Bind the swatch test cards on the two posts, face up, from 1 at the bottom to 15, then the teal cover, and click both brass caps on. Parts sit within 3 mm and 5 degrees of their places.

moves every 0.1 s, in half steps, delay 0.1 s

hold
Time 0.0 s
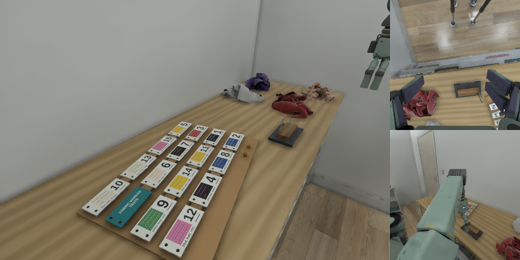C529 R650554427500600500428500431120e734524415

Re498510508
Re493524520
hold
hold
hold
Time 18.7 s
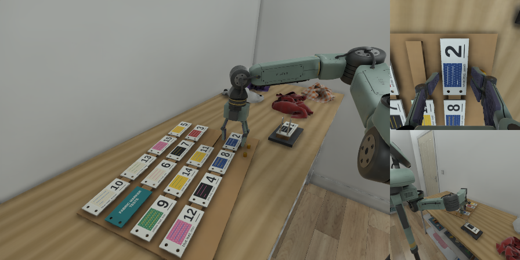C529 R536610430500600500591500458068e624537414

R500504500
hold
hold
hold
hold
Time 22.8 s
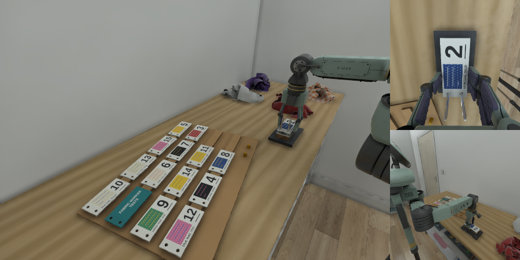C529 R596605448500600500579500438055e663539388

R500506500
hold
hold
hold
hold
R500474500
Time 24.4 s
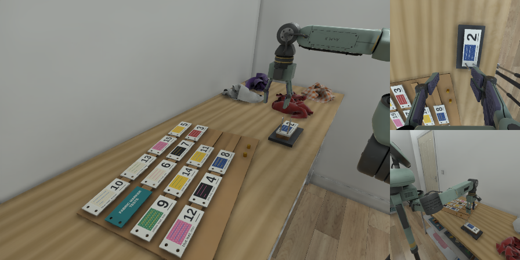C529 R575578448500600501582500442068e649525396

R391528499500492500500
R392534500499492502500e425520551
R397536501500494503500e426526547
R395542500502494501500
R396542498502494501500
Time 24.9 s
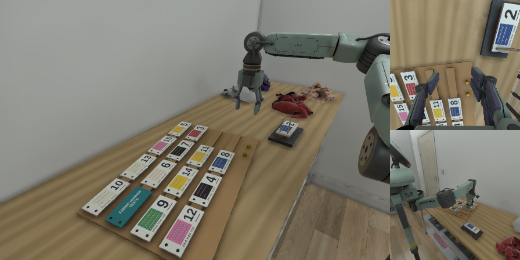C529 R545586448500600500585500448068e624529412

R398542500502492501500
R399542501
R395544500502494501500
R398544500502494501500
R401542499500492500500
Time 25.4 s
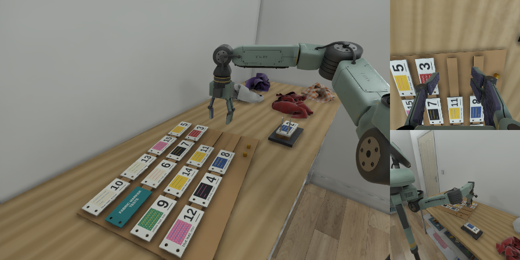C529 R521596448501600500588500452068e605534418

R405540500500492500500
R426532500
R450522500502498501500
R475510502
R492502501
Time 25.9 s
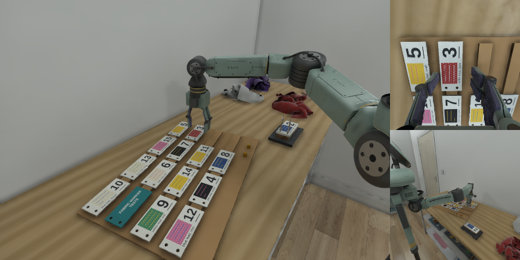C529 R499605447501600500590499457068e584541419

hold
hold
R499518502500498503500
R499534502
R499534502500498500500
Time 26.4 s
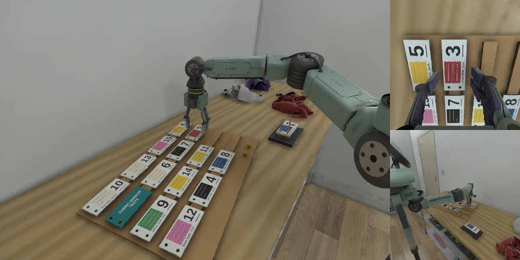C529 R498607448500600500591500458068e584542420

R500520500500500500481
R500508500500500500500
hold
R500502500
hold
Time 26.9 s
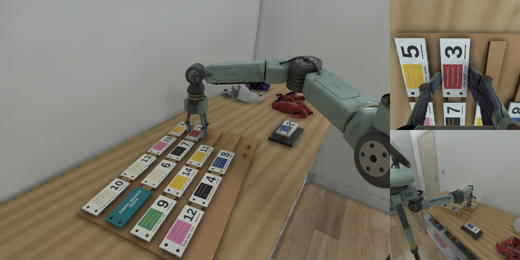C529 R498611448500600500591500458056e584544420

hold
R500502500500500500491
hold
hold
R503474500
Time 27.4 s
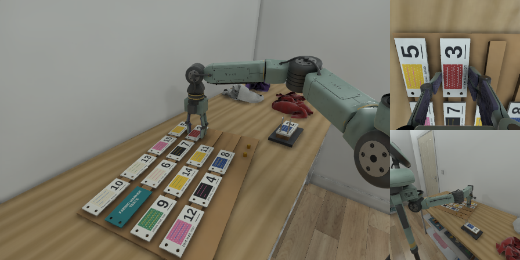C529 R498611448500600500591500458055e584544420

R513448500
R546436502500504500500
R582446502500506500500
R605456503500506500500
R615462504498506499500
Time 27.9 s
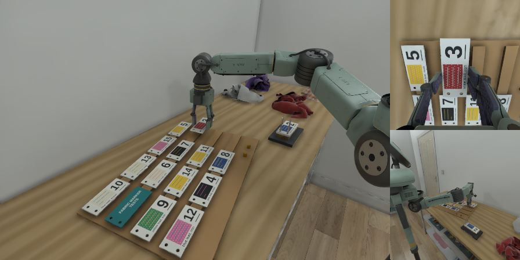C529 R510599448499600501590501455055e599535419

R614468502498508499500
R615468504498508499500
R616468502498508499500
R616468502498508499500e597488467
R615470504498508499500
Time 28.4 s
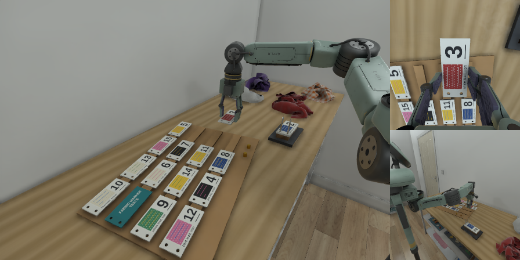C529 R539591449500600501586501450055e625529412

R615470504498508499500
R615470504498508499500
R616472502498508499500
R616480502498506499500
R618490504498506499500
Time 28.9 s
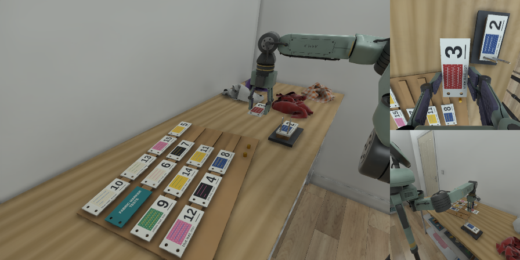C529 R569583449500600500583500444055e647527399

R615502504498508499500
R611512503500508500500
R588516502500506500500
R560514501
R531510500
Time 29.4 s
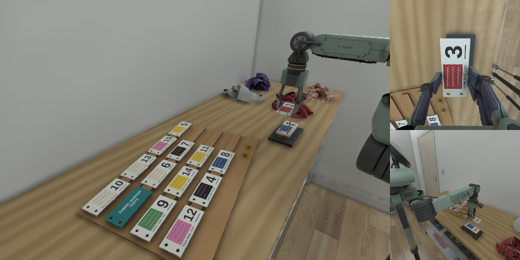C529 R595585450499600500579501439055e661530387

hold
R502500501500502500500
hold
R498500499
R494504492
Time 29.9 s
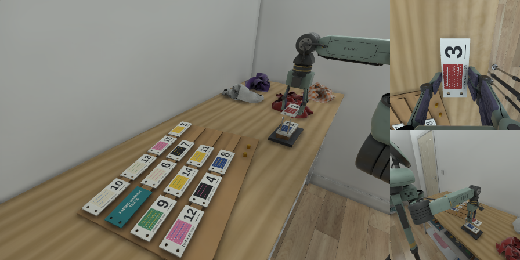C529 R597585450500600500579500439055e661530386

R490506487500500497500
R492512491
R495518496
R498530499
R500536500
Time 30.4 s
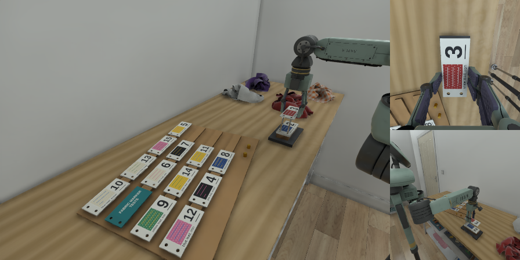C529 R596589448501600500579499438055e661531387

R500546500
R500552500
R500554500
R500548500
R500534500
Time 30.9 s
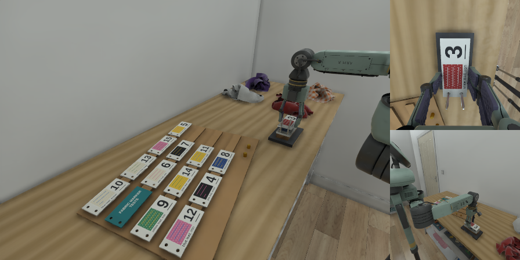C529 R596601448501600500579499439055e662536388

R500518500500500500513
Re502510501
hold
hold
hold
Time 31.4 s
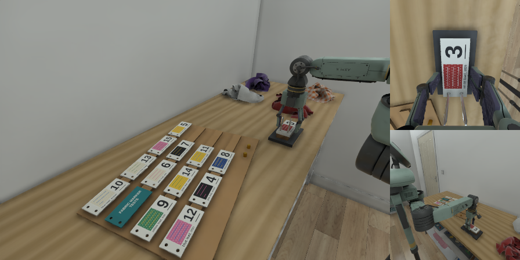C529 R596604448501600500579499438068e663538388

R500500500
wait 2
R500472500
R498442499
R495408496
R488398490
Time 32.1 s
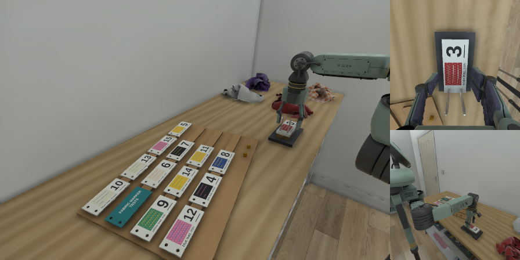C529 R596599448501600500579499439068e662536388

R468406470500498500500
R442430448500496500500
R424466429500494500500e485494514
R416498423499494502500e485520530
R413518420499494502500e479518534
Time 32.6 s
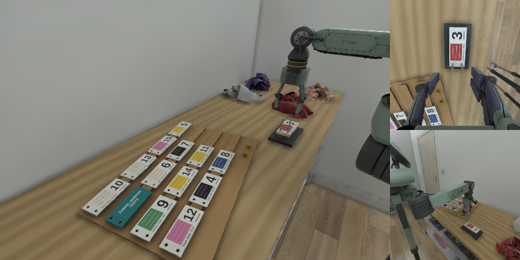C529 R585579439501600501580500440068e659526387

R411522419499494502500
R411524419499494502500e460496534
R411526419499494502500e451520551
R413526420500494500500e443524557
R411526419499492502500
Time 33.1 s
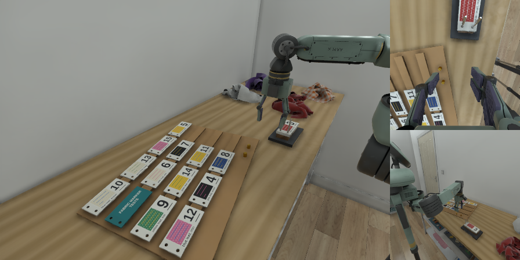C529 R563584418501600500583500445068e650528396

R413526420499492502500
R416526423499494502500e417506550
R414528422499494502500e407524557
R413532420499494502500e396520551
R413532420499494502500e387502537
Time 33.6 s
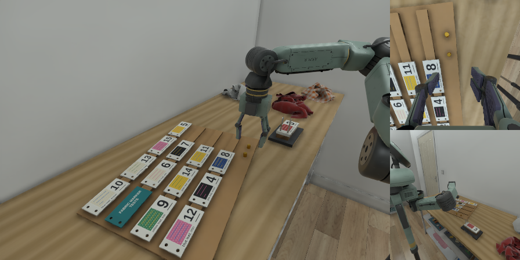C529 R539592396500600500587500450068e624531413

R417530421499494502500e386494526
R414530422499494502500e378494520
R417532424499494502500e377500511
R416532423499494502500e375502504
R420532427500494503500e382504496
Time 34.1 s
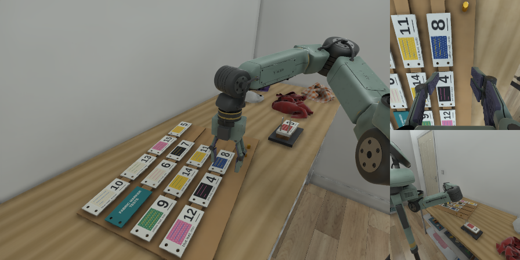C529 R519599378501600500589499454068e600530417

R434524441e404506492
R454518458
R477508481499498502500
hold
hold
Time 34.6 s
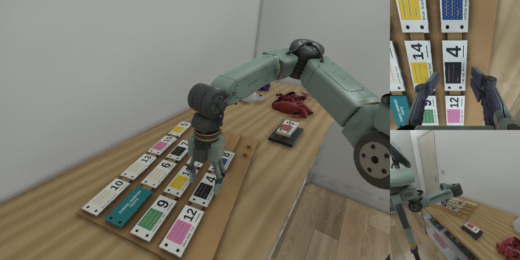C529 R505605364500600500590500457068e578531416

hold
hold
R500518500
R500534500
R500534500
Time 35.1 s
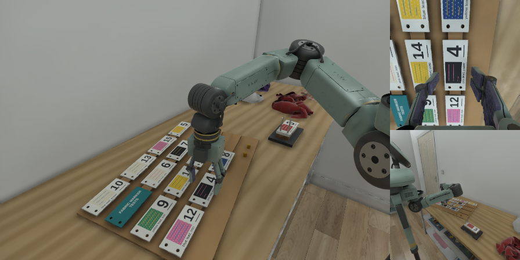C529 R505607364500600500590500457068e578533416

R500520500500500500481
R500510500
hold
R500502500
hold
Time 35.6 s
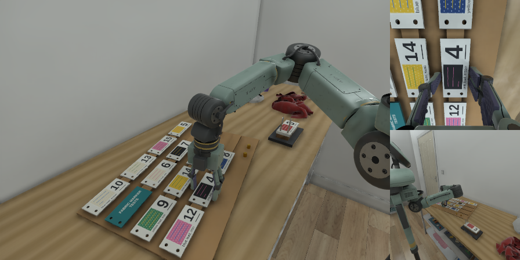C529 R505611364500600500591500458057e577534416

hold
R500500500500500500491
hold
hold
R503474503
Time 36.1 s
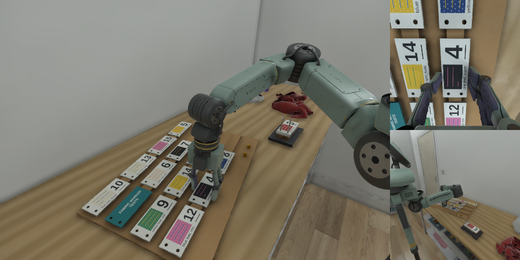C529 R505611364500600500591500457055e577534416

R511448509
R537438534500502500500
R563448559500504500500
R580462576500506500500e622494505
R586470578501506498500e625508502
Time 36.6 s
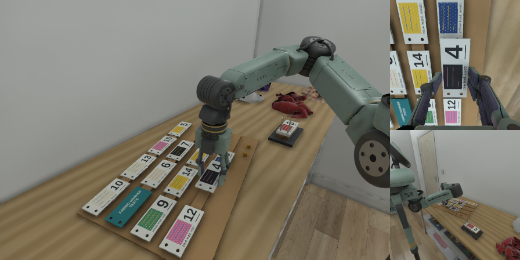C529 R512601370499600500590501456055e589529416

R586476578500506497500e624510493
R589476581500506497500e623508482
R589474584501506498500e620508474
R584474580501506498500
R586476581501506498500
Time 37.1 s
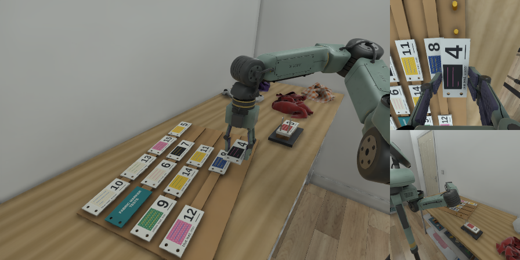C529 R534594391499600500588501452055e621531414

R586476581501506498500
R584476580500506500500
R584474580498506499500e575516459
R589474581500506497500e566516459
R586476578501506498500e554512462
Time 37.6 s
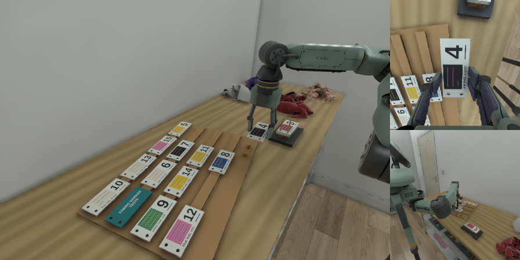C529 R556587412499600499585500447055e646535403

R584480580501506498500e548514465
R587486583501506498500
R589494584501506498500
R586502581501506498500e527482465
R586508581501508498500e524484468
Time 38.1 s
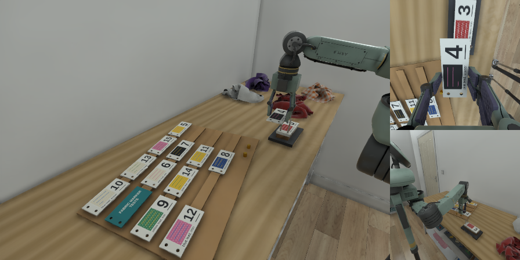C529 R578582432500600499582500443055e658539394

R581512577e517496480
R565516563503504500500
R545514543501504498500
R523508522
R506502508
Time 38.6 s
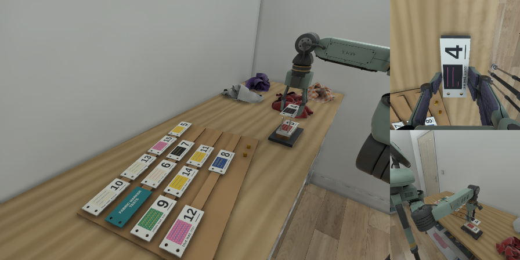C529 R597585449500600500579500439055e662538389

hold
hold
hold
hold
R492502494
R489506488
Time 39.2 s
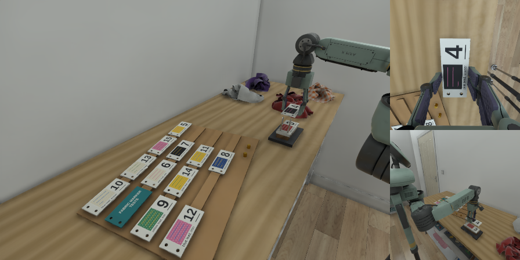C529 R597586450500600500579500439055e662538389

R491512489
R497520495
R500528500
R500536500
R500542500
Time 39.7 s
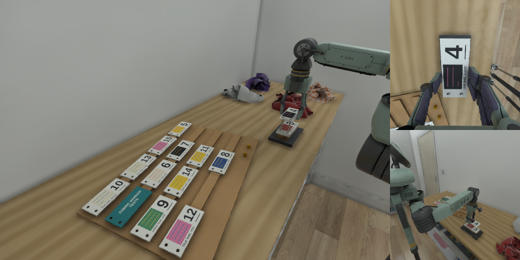C529 R596591449501600500579499439055e663540389

R500548500
R500550500
R500546500
R500530500
R500516500502500501513
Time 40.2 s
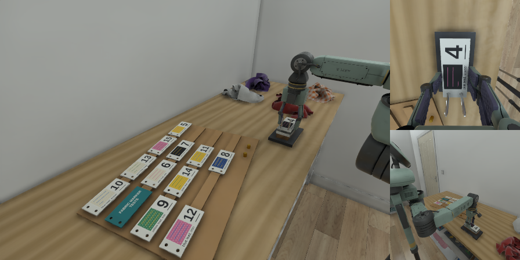C529 R596603448500600500579499439055e664546390

R500506500
hold
hold
hold
hold
R500474500
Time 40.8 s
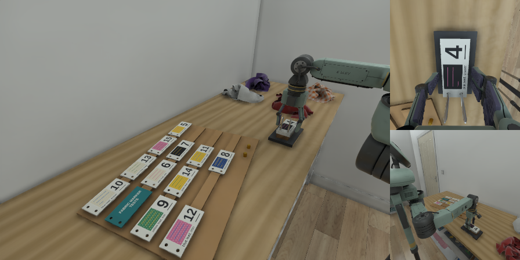C529 R596604449500600500579500439068e664546389

R500444500
R496414502
R486402501
R458410503500498500500
R428430504498496499500e449468541
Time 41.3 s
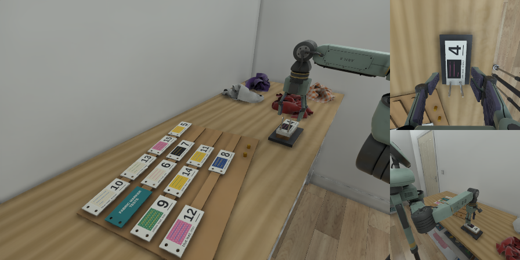C529 R594586449500600501579500439068e660536390

R403468506498494499500e436484556
R390502509500494500500
R390522509500494500500
R389528507499494502500
R389528507502494501500
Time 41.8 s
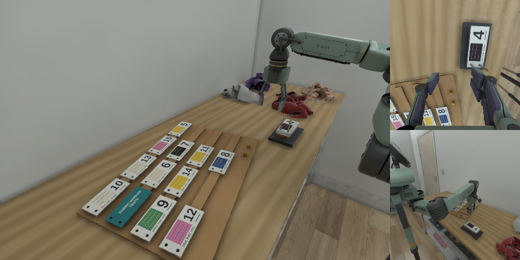C529 R569582450501600500582499443068e642534405

R391530507502494501500
R390528509502494501500
R390528509502494501500
R389528507502494501500
R391528507502494501500
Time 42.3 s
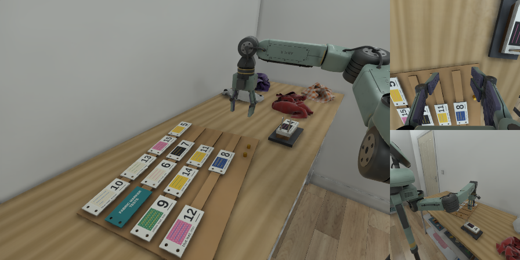C529 R543589452500600500585499447068e624536414

R391528507502494501500
R391528507500494500500
R390528509502494501500
R390528509502494501500
R390530509502494501500
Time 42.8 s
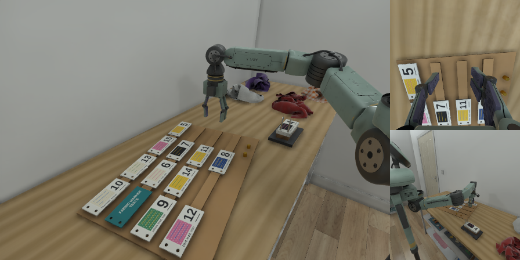C529 R512597454501600500588499452068e592541420

R390528509502494501500
R390528509502494501500
R398526508502494501500
R421522506
R445514506502496501500
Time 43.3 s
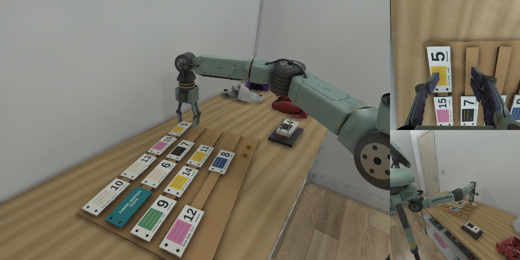C529 R487603456501600499590499456068e568546417

R469508505
hold
hold
hold
R502518501502500501500
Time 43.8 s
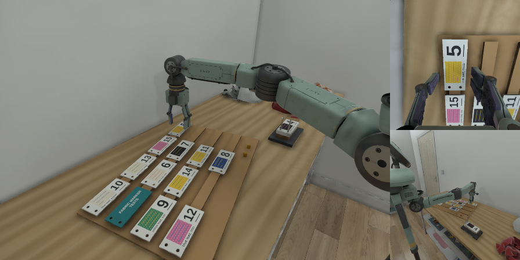C529 R479605456500600500591499458068e558548413

R502534501
R502534501
R500520500500500500481
R500510500
hold
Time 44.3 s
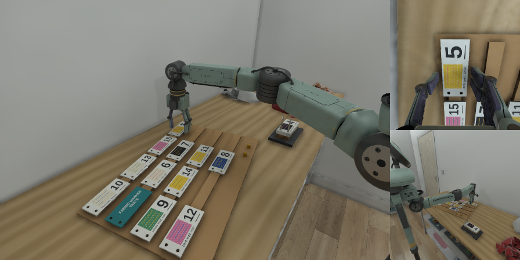C529 R479611457500600500591500458068e559551414

hold
hold
R503476500
R511450499500500500491
R542438497500502500500
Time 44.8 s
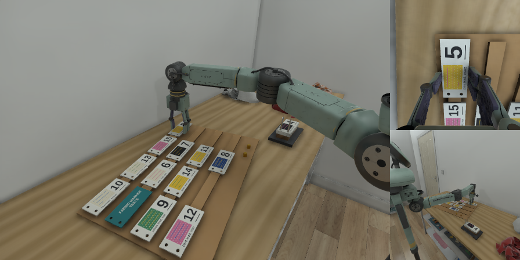C529 R480608457500600500591500458055e560549414

R578448495500504500500
R603460496499506502500
R609468496497506500500
R610474494497506497500e613486512
R614474492497506497500
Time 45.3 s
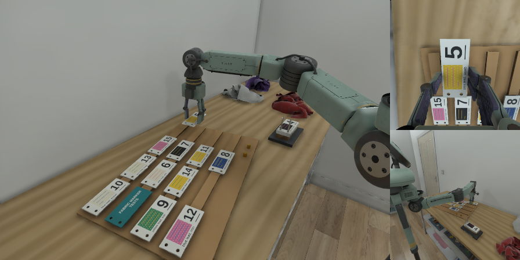C529 R498598456499600501589501454055e582542419

R611474493497506500500
R613474494498506499500
R613474494498506499500
R613474494498506499500
R610476494498506499500
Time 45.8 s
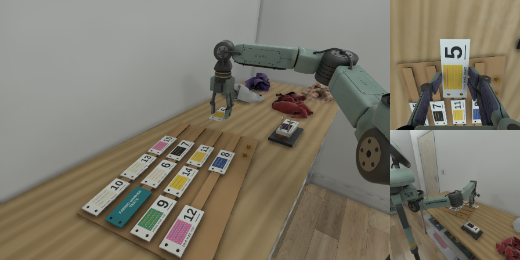C529 R530590454499600501586501449055e615537417

R613476494498506499500
R612474495498506499500
R612474495498506499500
R610478494498506499500
R616484494498508499500
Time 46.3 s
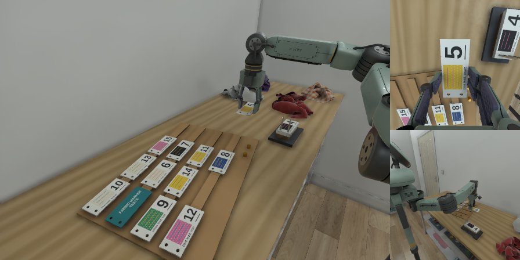C529 R558584452500600501583500445055e639534407

R613494494499506502500e580510450
R613502494499506502500e580518447
R610510494498506499500
R605512495500506497500
R585514496
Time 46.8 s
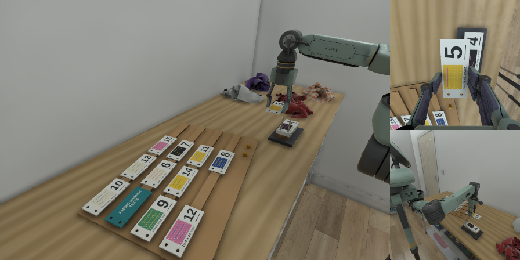C529 R587584451500600500580500440055e658537393

R555512497500504500500
R528508498
hold
hold
hold
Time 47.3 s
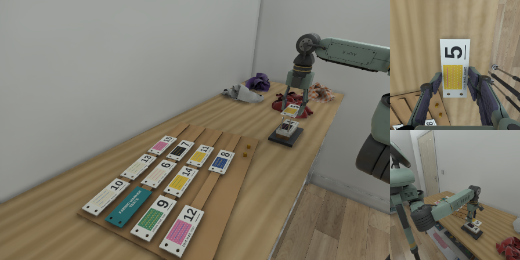C529 R597586450500600500579500438055e662538389

hold
R495502493
R492506488501500498500
R492512491
R495518496
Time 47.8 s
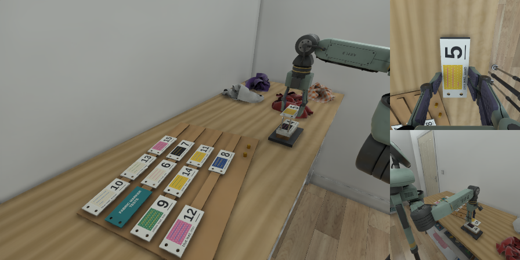C529 R596587449501600501579500438055e663538389

R498528499
R500534500
R500540500
R500544500
R500548500
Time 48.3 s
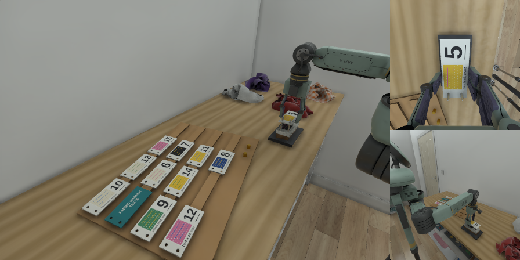C529 R596594449501600501579500438055e663541389

R500544500
R500528500
R500514500500500500513
hold
hold
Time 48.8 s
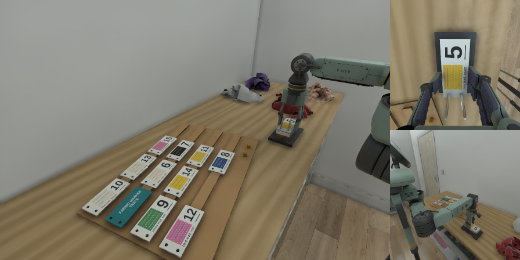C529 R596602449501600501579500438060e664545389

R500500500
hold
hold
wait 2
R500474500
R498444499
